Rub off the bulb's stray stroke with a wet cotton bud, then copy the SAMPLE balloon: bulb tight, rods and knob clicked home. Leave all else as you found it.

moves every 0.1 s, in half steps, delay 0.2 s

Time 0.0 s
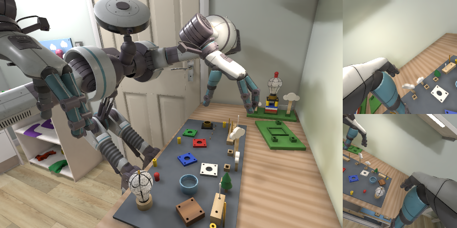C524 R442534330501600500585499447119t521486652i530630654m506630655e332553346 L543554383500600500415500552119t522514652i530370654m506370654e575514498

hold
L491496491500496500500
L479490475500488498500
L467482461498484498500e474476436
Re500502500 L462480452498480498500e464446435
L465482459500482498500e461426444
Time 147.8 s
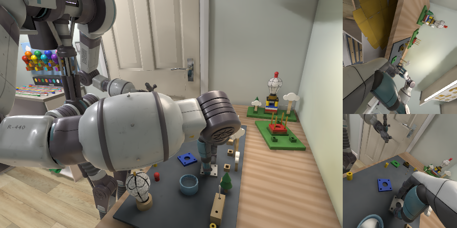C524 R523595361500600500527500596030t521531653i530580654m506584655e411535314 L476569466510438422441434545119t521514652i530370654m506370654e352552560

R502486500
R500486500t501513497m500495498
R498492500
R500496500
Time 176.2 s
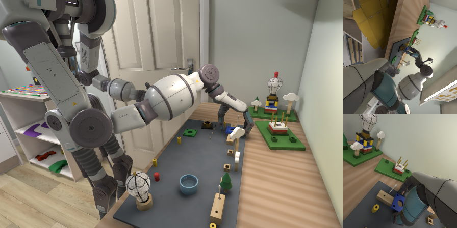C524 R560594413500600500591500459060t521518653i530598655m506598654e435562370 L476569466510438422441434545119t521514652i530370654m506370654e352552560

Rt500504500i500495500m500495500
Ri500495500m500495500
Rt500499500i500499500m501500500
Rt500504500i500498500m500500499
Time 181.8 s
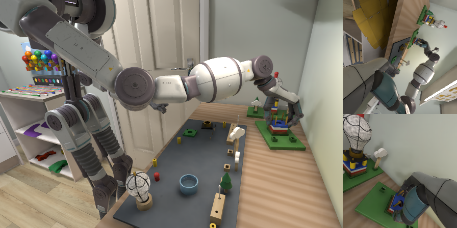C524 R605588411500600498598500482047t521523653i530591655m506592655e470537381 L476568466510438422441434545119t521514652i530370654m506370654e352552560

Rt500502500i500498500m500499500
R500500500t500499500i500501500m500501500
hold
Rt500499500i500501500m500501500
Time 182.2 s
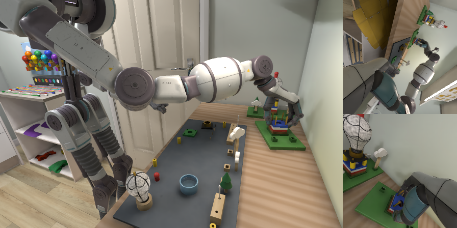C524 R605588411500600498598500482048t521523653i530592655m506592655e469537381 L476569466510438422441434545119t521514652i530370654m506370654e352552560

Rt500499500i500501500m500501500
Rt500497500i500503500m500503500
Rt500494500i500507500m500507500
Rt500494500i500508500m500508500
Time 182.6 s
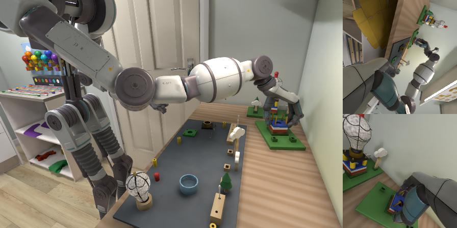C524 R605589411500600498598500482052t521521653i530593655m506593655e469537381 L476569466510438422441434545119t521514652i530370654m506370654e352552560

Rm500505500
Ri500502500
hold
hold
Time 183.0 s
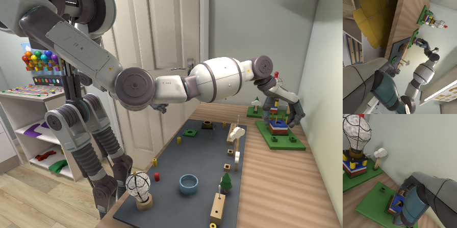C524 R605588411500600498598500482065t521515653i530601655m506601655e469537381 L476568466510438422441434545119t521514652i530370654m506370654e352552560

hold
hold
hold
hold
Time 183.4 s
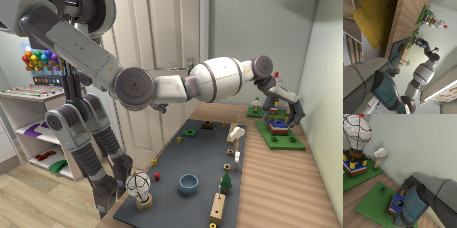C524 R605588411500600498598500482066t521515653i530601655m506601655e469537381 L476569466510438422441434545119t521514652i530370654m506370654e352552560

hold
R500498500
R500482500
R500466500
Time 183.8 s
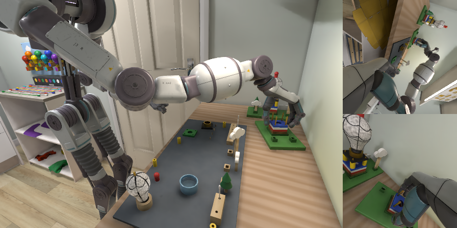C524 R605588411500600498598500482066t521515653i530601655m506601655e469537381 L476569466510438422441434545119t521514652i530370654m506370654e352552560

R500456500
R500458500
R500458498
R500456500e508486487
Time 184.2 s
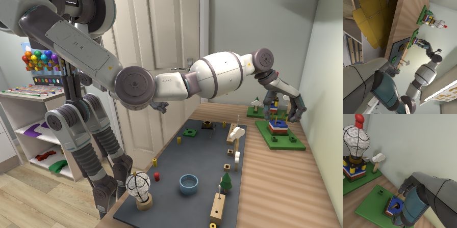C524 R605582411500600498598500482066t521515653i530601655m506601655e470536380 L476568466510438422441434545119t521514652i530370654m506370654e352552560

R498466500
R496476501
hold
R500496502
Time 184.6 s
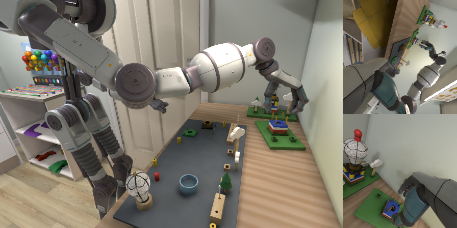C524 R605574411500600498598500482066t521515653i530601655m506601655e471534378 L476568466510438422441434545119t521514652i530370654m506370654e352552560

hold
hold
hold
Rt500497501i499504501m500495498
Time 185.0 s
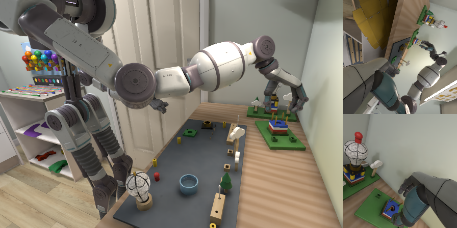C524 R605573411500600498598500482066t521515653i530601655m506601655e471534378 L476569466510438422441434545119t521514652i530370654m506370654e352552560

Rt500488501i497514501m501474485
Rt500479500i494521500m502458463
Rt500478498i493519498m502463452
Rt500483498i495514497m502481456
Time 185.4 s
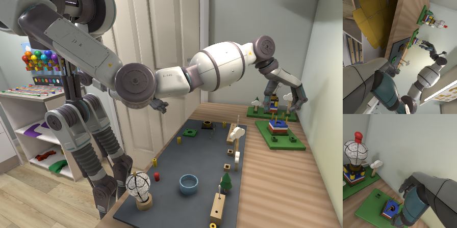C524 R605573411500600498598500482069t521507654i528611656m506583645e471534378 L476569466510438422441434545119t521514652i530370654m506370654e352552560

Rm501497479
Rm501498492
Rm500499496
hold
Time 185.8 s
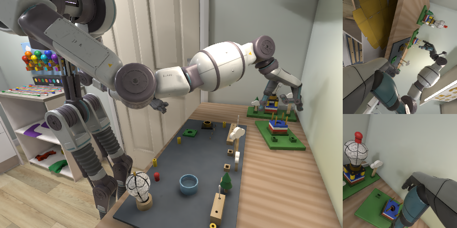C524 R605573411500600498598500482085t521487652i522629653m508555597e471534378 L476569466510438422441434545119t521514652i530370654m506370654e352552560

R496498501500498500500t501507502i500499501
R479494509500490500500t501511502i500496502
R457488516502478500500t500513501i499492502
R443490520502472498500t500512500i500490501
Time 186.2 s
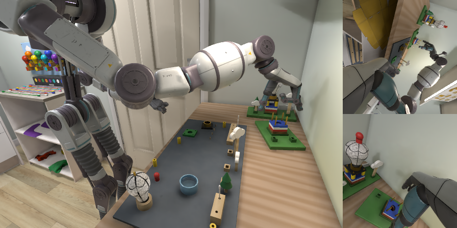C524 R604572412500600498599500484081t521490653i522629653m508554593e471534378 L476569466510438422441434545119t521514652i530370654m506370654e352552560

R437494522502468498500t500510499i500490500
R434504525502466498500t500510500i500490500
R434508525502466500500t500510500i500490500
R434512525502468500500t500511500i500490500
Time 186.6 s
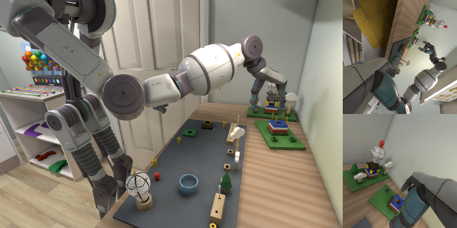C524 R592571416502600499600498504059t522505653i522615655m508554593e464540371 L476569466510438422441434545119t521514652i530370654m506370654e352552560

R436510526502468500500t500511500i500489500
R434512525502466500500t500510500i500489500e463514463
R436512526502466500500t500509500i500489500e465512461
R436514526504468501500t499508500i500489500
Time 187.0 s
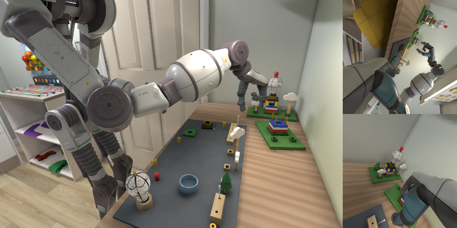C524 R579573422503600499596497527039t522518653i522602655m508554593e455545364 L476569466510438422441434545119t521514652i530370654m506370654e352552560

R436520524504468501500t500508500i501489500
R438522522502468500500t500509500i501489500
R442530522502470500500t500509500i501493500
R451536520502474500500t500501499m500500499
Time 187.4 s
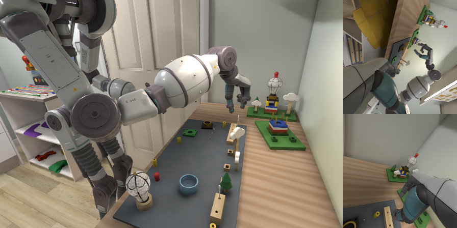C524 R566576427504600501587496549022t521528653i522589655m508554593e448548357 L476568466510438422441434545119t521514652i530370654m506370654e352552560

R462542515502480500500t500498500m500501500
R479544509502488500500t500501500i500497500
R492540503t501500500i500499500
R498524500t500505499i500495499m500500498
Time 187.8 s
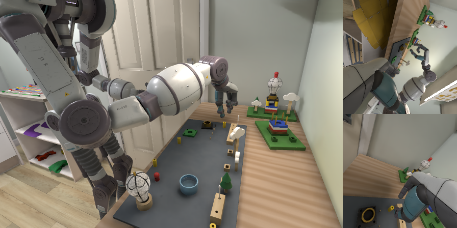C524 R556584431504600502578495563017t521531653i523584655m508554592e441551353 L476569466510438422441434545119t521514652i530370654m506370654e352552560

Rt500502500i500498500m500499500
Rt500501500i500499500
Rt500503499i500497499m500500499
Rt500501500i500500501m500500501
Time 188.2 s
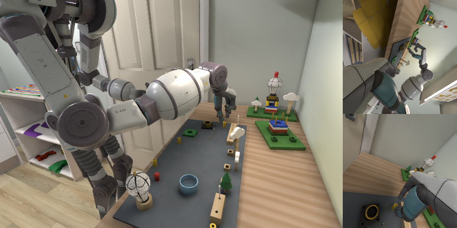C524 R556588431504600503577495563011t522535653i523580655m508554592e439552353 L476568466510438422441434545119t521514652i530370654m506370654e352552560

Rt500501500i500498500m500501500
Rt500503500i501496499m500500498
Rt500498501i500501500m500500501
R500502500t500499501m500500501
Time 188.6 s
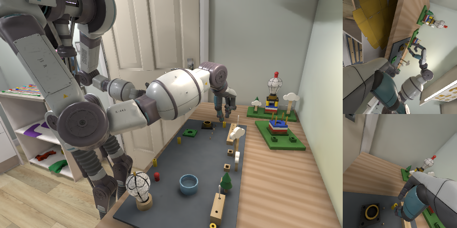C524 R556588431504600503577495563010t522536653i523579655m508554592e439552353 L476569466510438422441434545119t521514652i530370654m506370654e352552560

R502520500
R502536500
R502542498
R502532498
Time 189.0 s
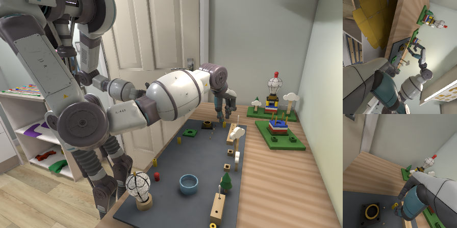C524 R556590431504600503577495563011t522536653i523580655m508554593e439552354 L476568466510438422441434545119t521514652i530370654m506370654e352552560

R500518500
hold
hold
hold
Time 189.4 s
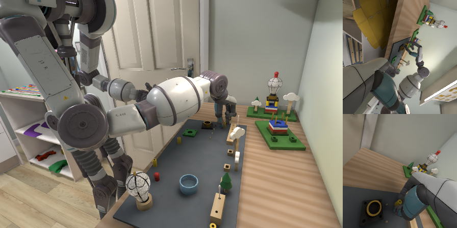C524 R556596431504600503577495563011t522536653i523580655m508554593e438554355 L476569466510438422441434545119t521514652i530370654m506370654e352552560

Rt500503500i500498500
Rt500506500i501495500
hold
Rt500505500i501494500
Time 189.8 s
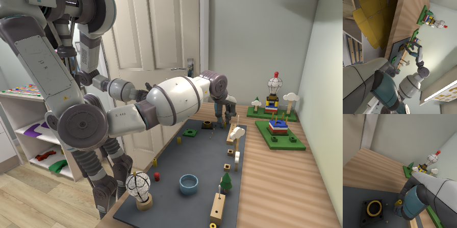C524 R556596431504600503577495563009t522537653i523579655m508554593e438554355 L476569466510438422441434545119t521514652i530370654m506370654e352552560

Rt500505500i500495500
Rt500505500i500495500
Rt500501499i500498499
Rt500504498i501495498m500500499
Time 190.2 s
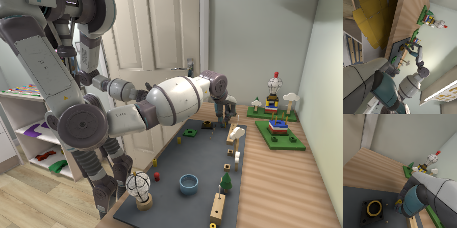C524 R556596431504600503577495563001t522543654i524573655m508554593e438554355 L476569466510438422441434545119t521514652i530370654m506370654e352552560

R500502500t500507497i501493497m500499496
hold
Rt501507498m500500496
Rm500500496
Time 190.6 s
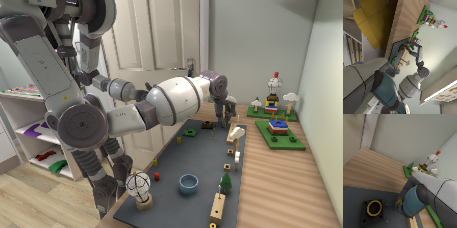C524 R556596431504600503577495563000t521544653i524572654m508554590e438554355 L476569466510438422441434545119t521514652i530370654m506370654e352552560

Rm500500496
R500496500m500500496
R500476500
R504454499m500500496
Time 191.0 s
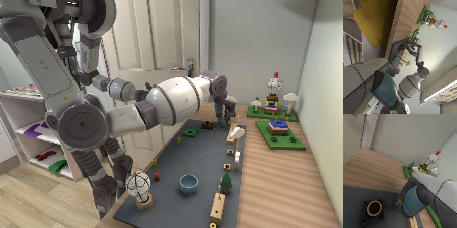C524 R556596431504600503577495563000t521544653i524572654m509554585e438554355 L476569466510438422441434545119t521514652i530370654m506370654e352552560

R517430494
R530420490500502500500m500500496
R547418484500504500500
R560434478500504502500m500501498
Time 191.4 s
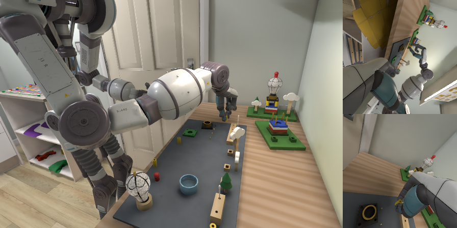C524 R558585430504600503577495563000t521544653i524572654m509554581e440552354 L476568466510438422441434545119t521514652i530370654m506370654e352552560

R576450474500504500500
R591464470500506500500
R595472467500508500500
R597472467500506500500
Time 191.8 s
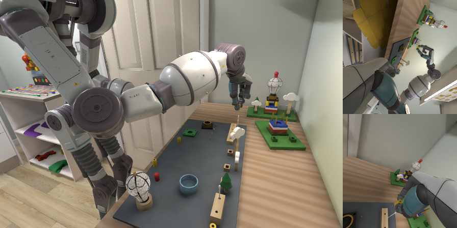C524 R572572426504600503579495561000t521544653i524572654m509555579e451544355 L476569466510438422441434545119t521514652i530370654m506370654e352552560

R597474467500506498500
R593476468500506498500
R574492474498506498500
R553510481498504498500
